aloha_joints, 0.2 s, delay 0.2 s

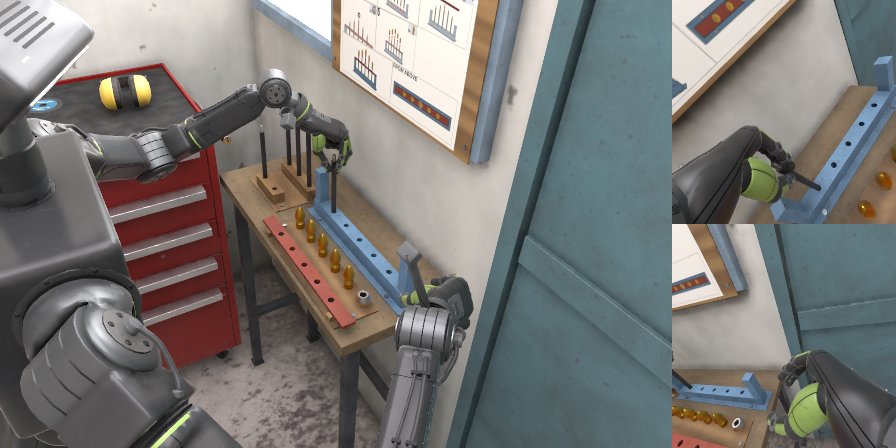R joints 40 54 -44 112 60 -43 70, 522 -130 184, 8 76 -64, 99 -10 1, 46, tips 15 16 124, 24 77 125, 6 77 125, -10 40 66, -21 39 59. L joints 46 41 -23 87 56 -75 -5, 596 302 169, 8 -3 -100, -92 37 -9, 2, tips 15 -37 124, 24 -53 126, 6 -57 126, -10 -40 59, -20 -38 54. Torso joints 430. Base. Camera 78 -614 818, 39 69 -61, 87 -49 1
[0.798, 0.723, -0.395, 1.526, 0.969, -1.313, -0.084, 0.03, 0.015, -0.037, 0.124, 0.024, -0.053, 0.126, 0.006, -0.057, 0.126, -0.010, -0.040, 0.059, -0.020, -0.038, 0.054, 0.703, 0.935, -0.764, 1.956, 1.041, -0.745, 1.219, 0.47, 0.015, 0.016, 0.124, 0.024, 0.077, 0.125, 0.006, 0.077, 0.125, -0.010, 0.040, 0.066, -0.021, 0.039, 0.059, 0.430, 0.000, 0.000, 0.000]

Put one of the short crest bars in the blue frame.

[0.766, 0.720, -0.396, 1.520, 0.961, -1.277, -0.095, 0.00, 0.016, -0.047, 0.121, 0.023, -0.048, 0.124, 0.006, -0.052, 0.123, -0.010, -0.041, 0.058, -0.019, -0.038, 0.054, 0.703, 0.935, -0.764, 1.956, 1.041, -0.745, 1.219, 0.48, 0.015, 0.016, 0.124, 0.024, 0.077, 0.125, 0.006, 0.077, 0.125, -0.010, 0.040, 0.066, -0.021, 0.039, 0.059, 0.430, 0.000, 0.000, 0.000]
